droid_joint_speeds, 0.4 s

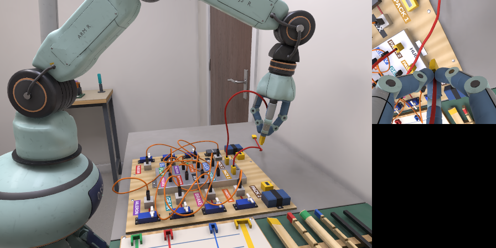R joints 13 35 75 6 73 44, 525 -102 143, -15 10 -98, 51 -85 -17, 3, tips 0 -9 147, 8 5 148, -8 5 147. Torso joints 270. Base. Camera 227 -670 367, 15 94 -31, 99 -17 -4

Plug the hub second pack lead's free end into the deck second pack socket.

[0.16, 0.24, -0.10, -0.32, -0.05, 0.63, 1.00, 0.000, 0.000, 0.000, 0.000, 0.000, 0.000, 0.000, 0.000, 0.000, 0.000, 0.000, 0.000, 0.000]
